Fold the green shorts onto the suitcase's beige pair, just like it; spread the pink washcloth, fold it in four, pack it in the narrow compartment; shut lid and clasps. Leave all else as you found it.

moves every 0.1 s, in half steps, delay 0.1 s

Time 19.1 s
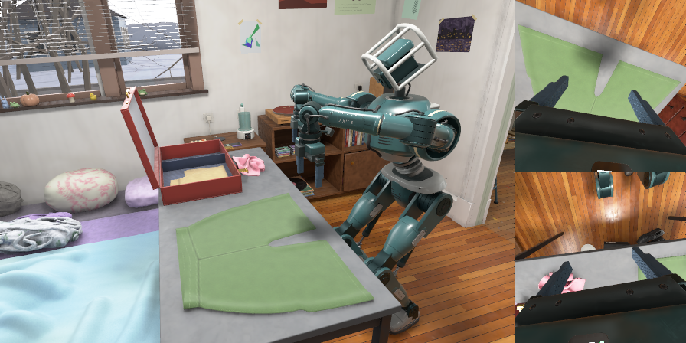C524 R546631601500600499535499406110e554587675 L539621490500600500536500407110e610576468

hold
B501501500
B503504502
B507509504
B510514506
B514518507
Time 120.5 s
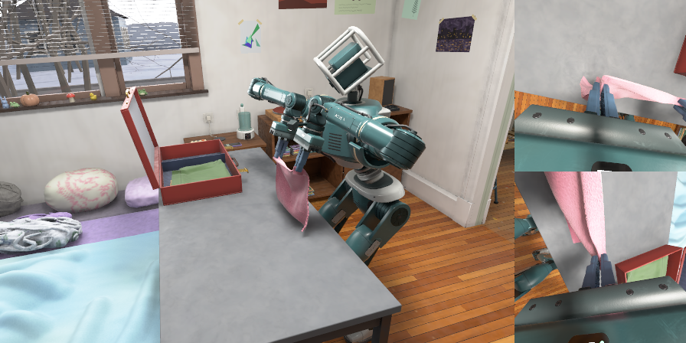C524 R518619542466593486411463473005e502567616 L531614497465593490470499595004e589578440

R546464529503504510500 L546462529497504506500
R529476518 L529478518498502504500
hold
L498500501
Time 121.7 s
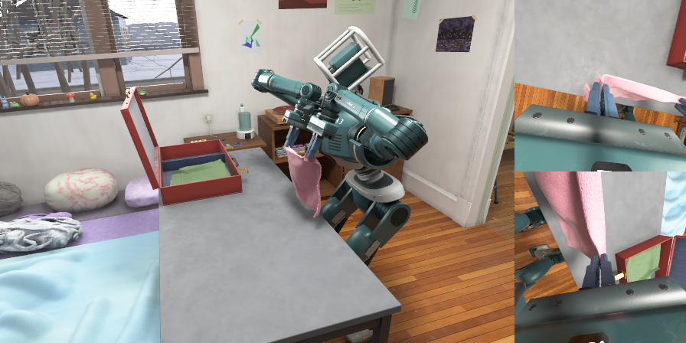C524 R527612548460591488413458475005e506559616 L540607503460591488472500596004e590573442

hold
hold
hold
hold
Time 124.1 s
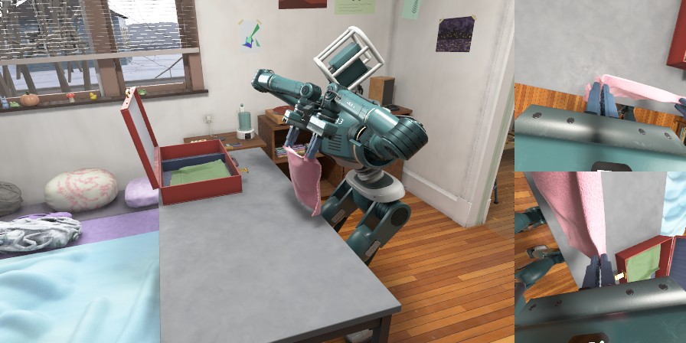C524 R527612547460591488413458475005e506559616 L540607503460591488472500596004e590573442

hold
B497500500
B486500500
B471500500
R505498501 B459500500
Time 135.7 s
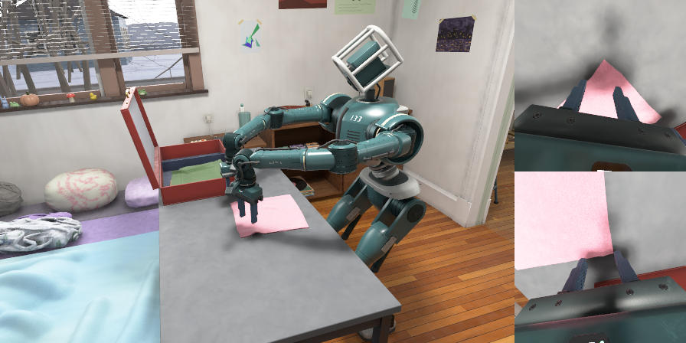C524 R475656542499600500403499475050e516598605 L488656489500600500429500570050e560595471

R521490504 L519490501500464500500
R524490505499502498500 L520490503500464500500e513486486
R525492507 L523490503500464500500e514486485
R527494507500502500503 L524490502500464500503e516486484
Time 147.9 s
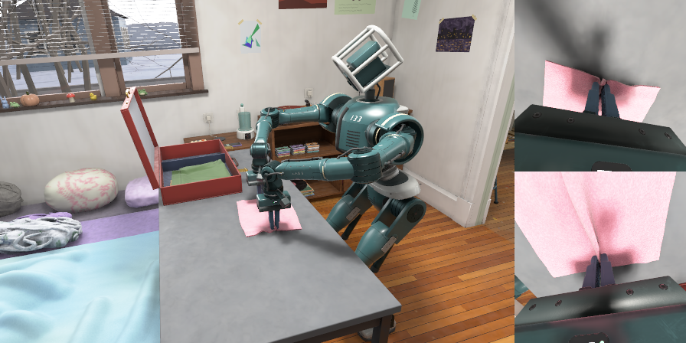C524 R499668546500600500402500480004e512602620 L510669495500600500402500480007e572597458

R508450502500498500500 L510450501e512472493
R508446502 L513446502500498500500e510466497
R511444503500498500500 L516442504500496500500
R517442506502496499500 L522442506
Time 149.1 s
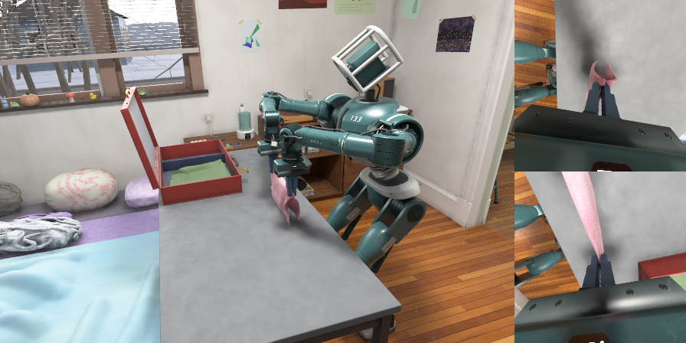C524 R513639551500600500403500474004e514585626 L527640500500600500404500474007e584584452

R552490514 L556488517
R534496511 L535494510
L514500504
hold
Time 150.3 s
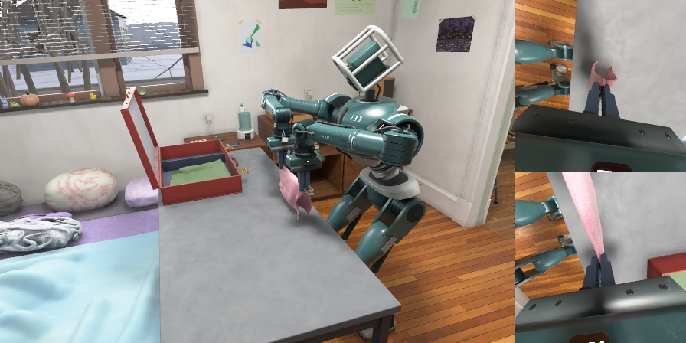C524 R522637553500600500404500472004e514583628 L536638503500600500404500472007e589582450

hold
hold
hold
hold
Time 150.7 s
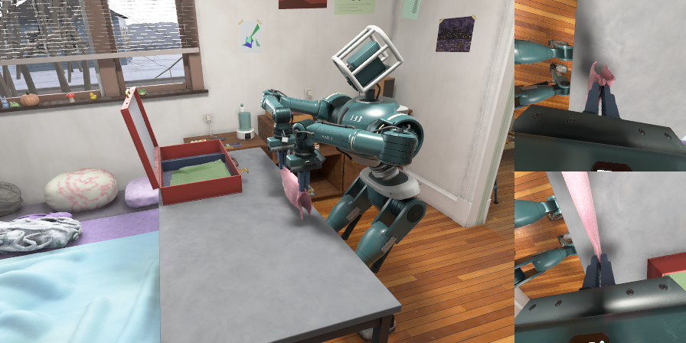C524 R521637553500600500404500472004e514583628 L536638503500600500404500473007e589582450

hold
hold
R533500509 L533502509
R565502518 L564504516
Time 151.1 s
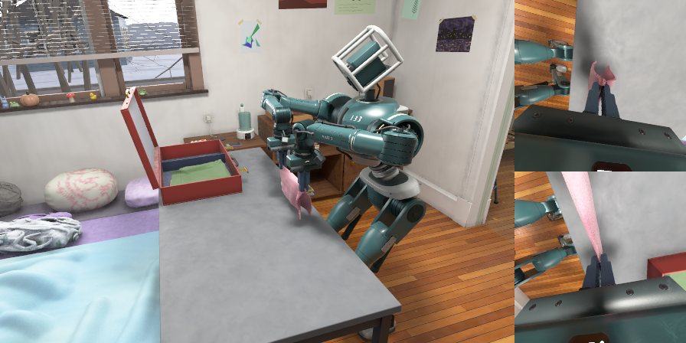C524 R522637553500600500404500472004e514583628 L536638503500600500404500472007e589582450

R577504523 L577504518
R569506520 L572506517
R561510518 L563510517
R557512516 L557512516e523500492
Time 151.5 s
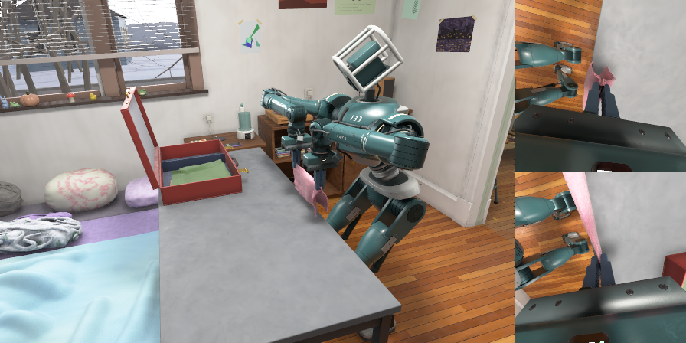C524 R537638558499600500404499472004e514582629 L552639507500600500404500473007e596583447

R555516515 L552516514e518500495
R549522513 L548522512e514504497
R538528510 L538528510
R527534507 L527534507
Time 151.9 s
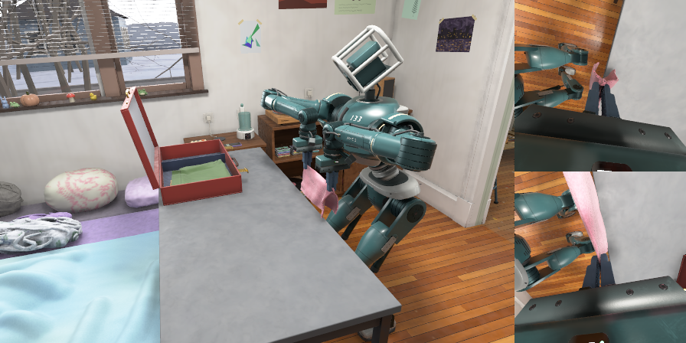C524 R548642561500600500404500472004e514583628 L563643510500600500404500472007e600584446

R515542505 L512542505
R505550501 L503550501
R500554500 L497552499
R497550499e495522499 L497550499
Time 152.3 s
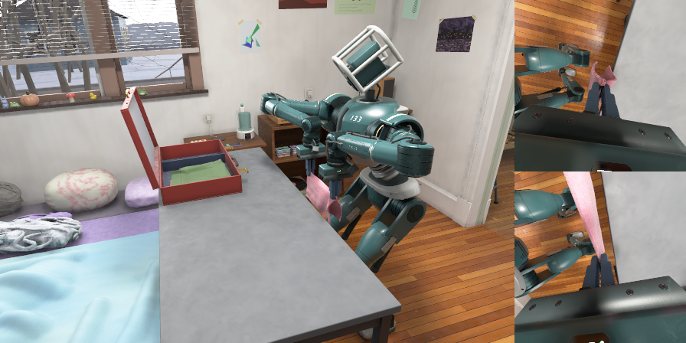C524 R551651562500600500404500472004e513587626 L565652511500600500404500472007e599588445

R492540498501498497500e497518499 L495540499501500497500
R485532497501500493500 L486532496501500495500
R474526494502500492500 L475526493502500492500
R467522491502500492500 L467520491502500492500
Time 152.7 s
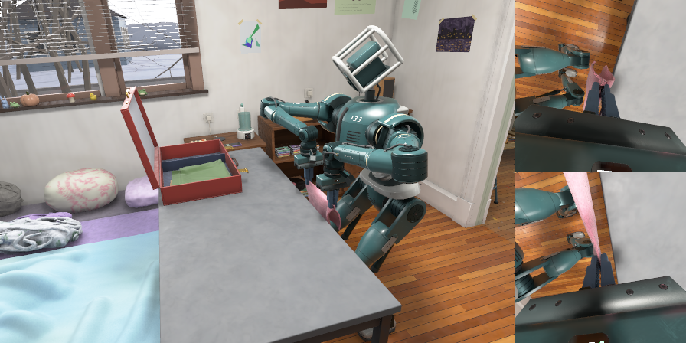C524 R549660561503600501404503472004e513592626 L563661510503600501404503473007e597592445

R464518489502498492500 L462516490502498492500
R459514489502500492500 L459514489502498492500
R457510490502500492500 L457510490502500492500e475498509
R456508488501500490500 L456508488504500491500e475494512
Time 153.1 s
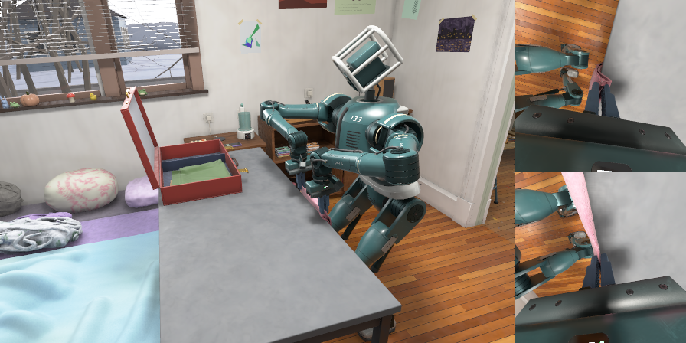C524 R540663559509600503404509473004e512596627 L555664508509600503404510472007e592593446

R453508486503500489500 L451508487503500489500e472500511
R448506486503500489500 L448506486503500489500e466508517
R445504485503498489500 L446504487503500489500e466506517
R445506485503500489500 L445504485503500489500e463502521
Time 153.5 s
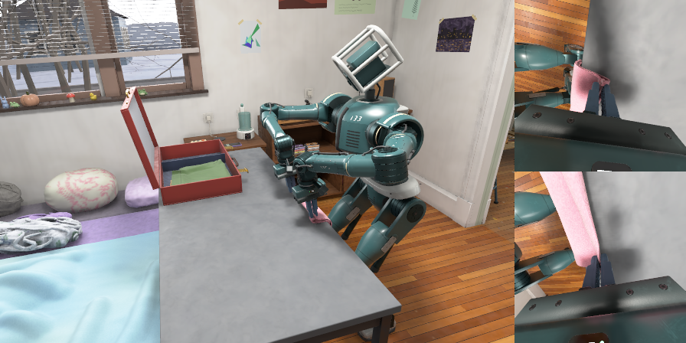C524 R530665556517598505405518473004e512599627 L544666505517598505406518473007e586594449

R450506485503500489500 L448504486503500489500
R451504487503500489500 L451506487503500489500
R454504487504500491500 L454506487502500492500
R456506488504500491500 L455504489501500493500
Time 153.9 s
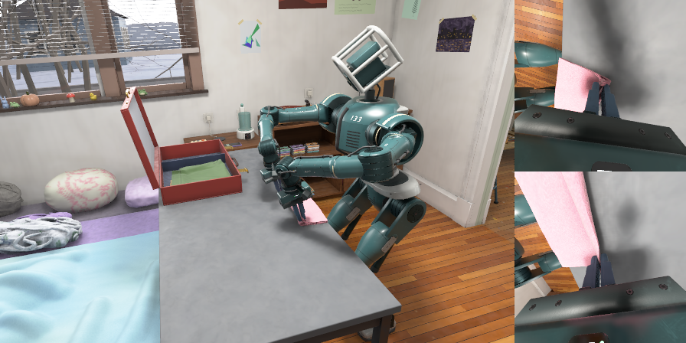C524 R519666553525597507407526473004e512601624 L533667502526596508407527473007e578595454

R458506487502500492500 L456504488501500493500
R459504489502500492500 L459504489502500492500
R461504488502500492500 L462506490503500494500
R464504489502500492500 L462506490503500494500
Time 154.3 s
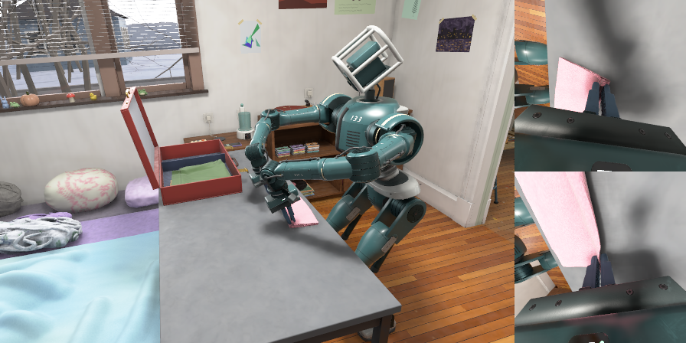C524 R511667550530595509409531474004e513604618 L525668500530595508409532474007e571597459

R465504490502500492500 L462504490501500493500
R467504491501500493500 L467504491501500493500
R479504496 L479502496
hold
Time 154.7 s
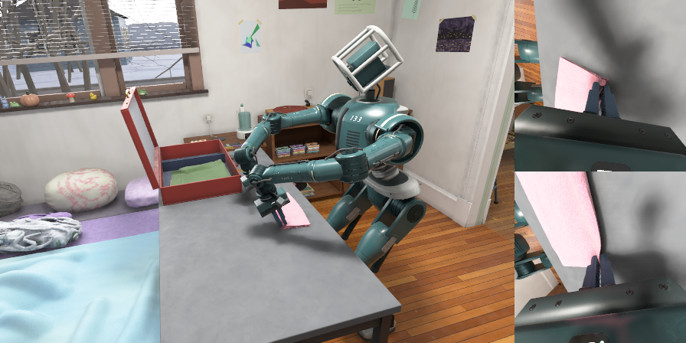C524 R503668548536593509411537474004e514606611 L517669497536593510411537474006e565599464

R500500500 L500500500500500500500
R500500500502500499500
hold
hold
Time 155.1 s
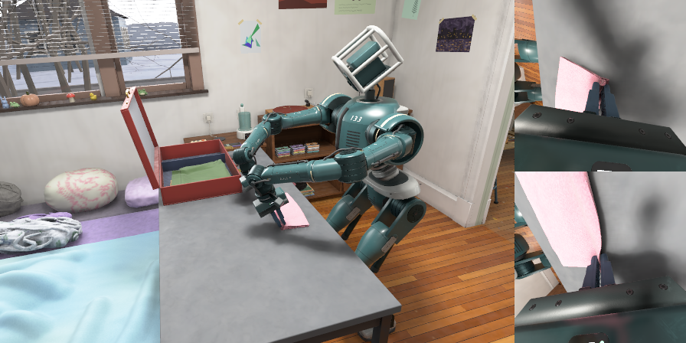C524 R502668548536593510411537474004e514606610 L517669497536593510411537474006e564600465

R497500499499500503510 L497500499499500503506
R494498497499500505520 L492500498499500505518e500492500
R489498497499500505500 L489500497499500505500e499488503
R489498497499500505520e499494498 L489498497499500505520e500492500
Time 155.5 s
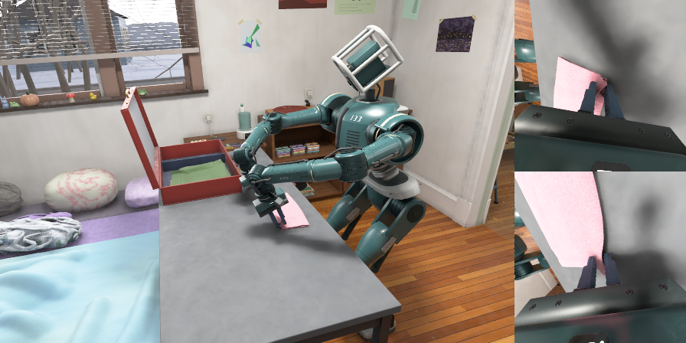C524 R501668548534594510410535474020e514606610 L516669497534594510410535474021e565599465

R489496497499500505500 L489496497499500505500
R488490495497500506500 L488492495498500508500
R486488496498500508500 L485490495496500509500
R481476495498500513500 L483478494497500511500
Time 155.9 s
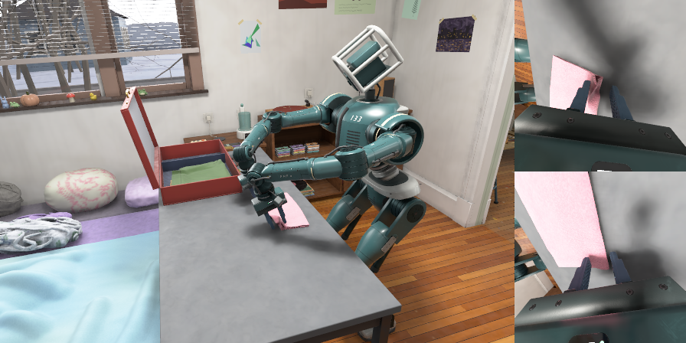C524 R499667547530595508409531473036e514604610 L513668496529595508408530474036e565598465

R484468496496500514500 L484468493496500514500
R488464495495498515503 L489460493496498514503
R495468496495486512500 L498458492496496514500
R501472495495474507503 L506456490497494511505
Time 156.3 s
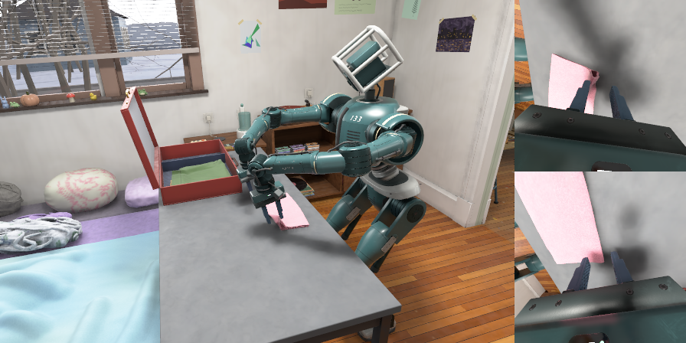C524 R496660546520598506406520471039e514600612 L510661495520598506406521472039e567594463

R509476492496468505500 L515452482497490511500
R515476489495468507503 L522448474497490511503e541466472
R520476486495468507500 L528448468496490509500e548466471
R521478484495466507500 L531448469496490509500e549478470
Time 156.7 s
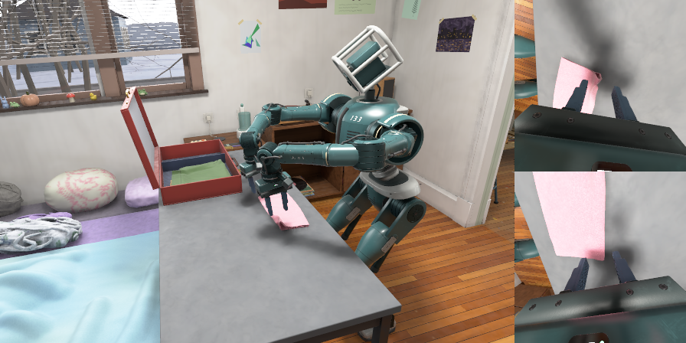C524 R498655544513599506415514450045e514596612 L514650490511599504407512466045e574588458

R521482481497466506500 L532450468496492509500e552482470
R523486480497468506505 L534454467494492510505
R523490480495468507500 L532460471494490510500
R522492483494468506500 L529466474496490509500
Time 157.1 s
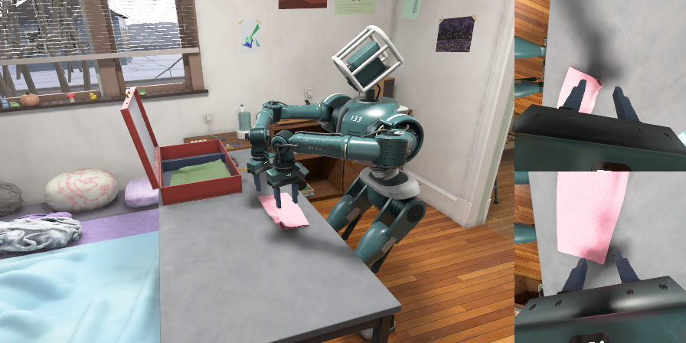C524 R503651540506600505429508430050e514593611 L521640484504600501409504459050e585584452

R519496485495466503500 L527472478499492505500
R516500484498464501503 L527478482499494503503
R518502483498464501500 L526480485500494500500
R518502483498464501500 L526482485499494498500
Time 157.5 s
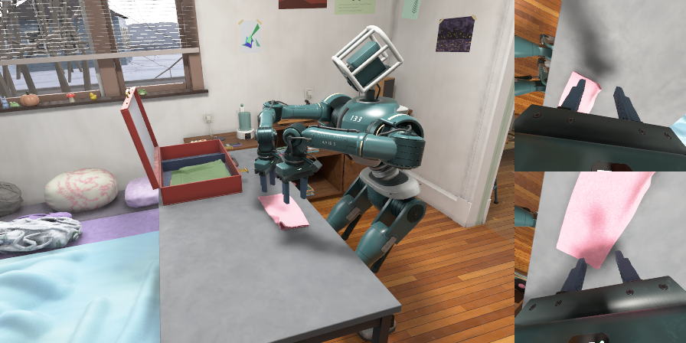C524 R506650537503600504446504416053e515593609 L526635480500600500411500454053e594583448

R518500483497462499500 L526482485499492498500
R515502482497462499503 L525482488500492500503
R517504481497464499500 L528484489502494499500
R517506481498464501500 L528486489502494499500
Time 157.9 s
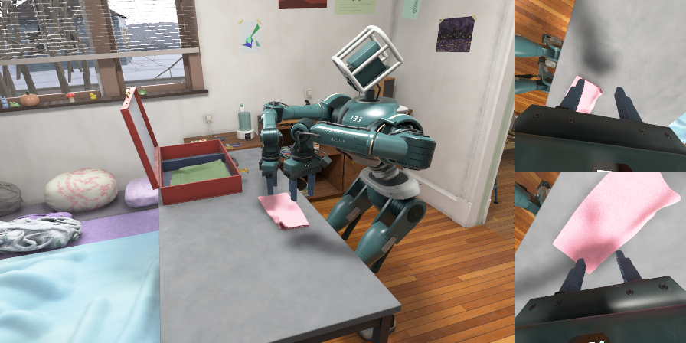C524 R511651533501600502475503403056e515593607 L532630477500600500414500449056e600583446

R517506481498464501500 L526486490500494500500
R518508483497464499503 L527488491500494500503
R518510483497464499500 L527492494500494500500
R517512481498464501500 L527494494500492500500
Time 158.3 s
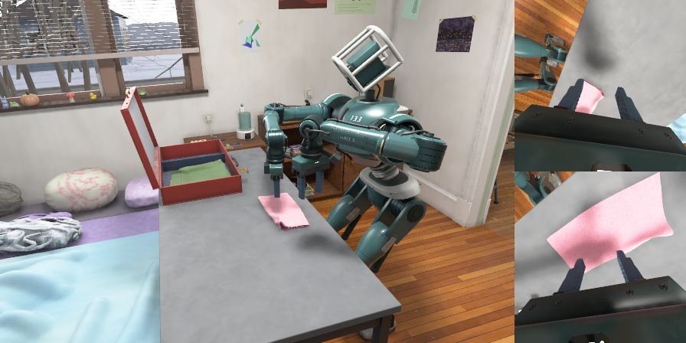C524 R514652529501600501501501400059e516594604 L538628475500600500416500445059e605584444

R516514479498462501500 L528494496499492498500
R515516482500466500500 L526496497499494498500
R510510490500480500500 L516498500500496500500
hold
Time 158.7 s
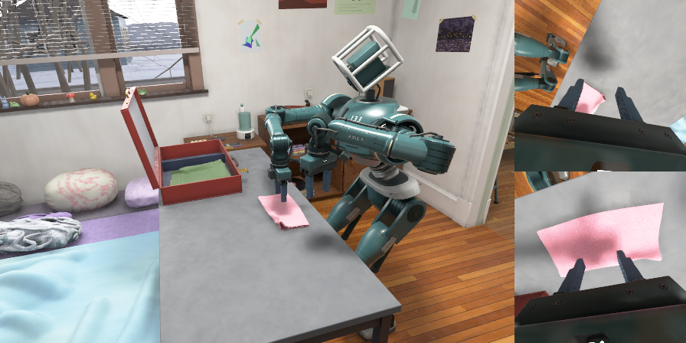C524 R518655525500600500527500404059e517596600 L544626474500600500419500441059e610585443

L500500500
hold
R500502500500500500503
R500516500
R503530501500500500505
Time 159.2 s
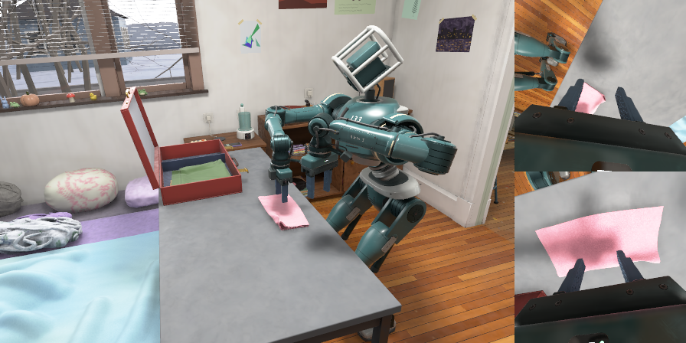C524 R518655525500600500528500404059e518597600 L544626474500600500419500441059e611585443

R503534501
R503532501500502500500
R503530501
R502526499500502500500
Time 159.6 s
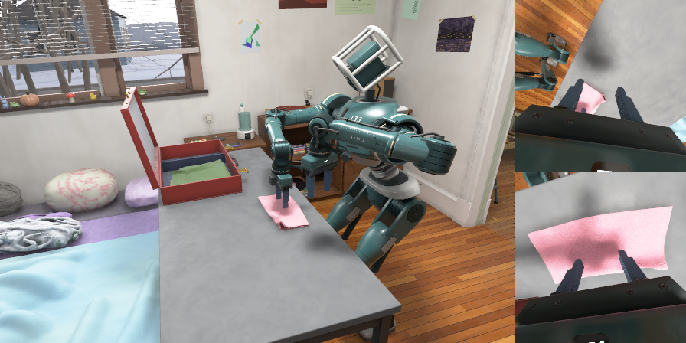C524 R518662525500600500527500404064e517600600 L544626474500600500419500441059e611585443

R500522500
R500520500
R500518500
R500514500
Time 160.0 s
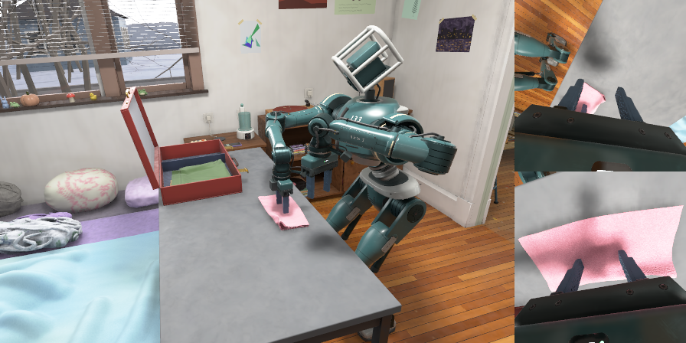C524 R519667525500600500526500404064e518603599 L544626474500600500419500441059e611585443

R500512500
R500510500
R498508501
hold
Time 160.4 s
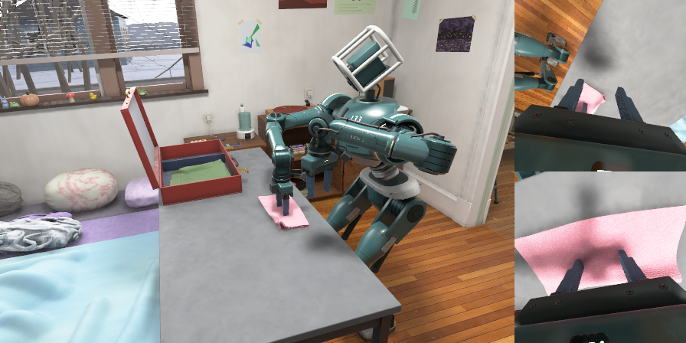C524 R519669525500600500526500404064e518604599 L544626474500600500419500441059e611585443

hold
R501506502500500500493
hold
hold
R498506501
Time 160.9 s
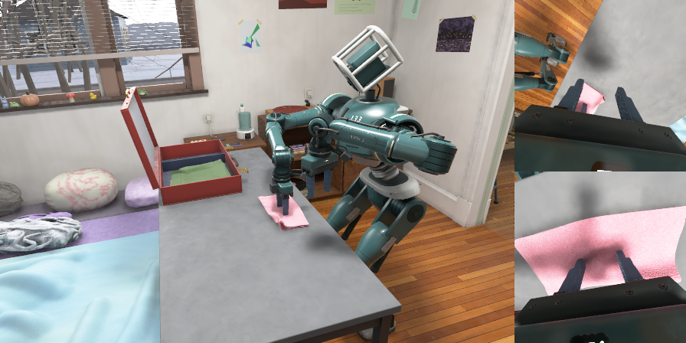C524 R519669525500600500526500404058e518604599 L544626474500600500419500441059e611585443

R498506501500500500492
hold
hold
hold
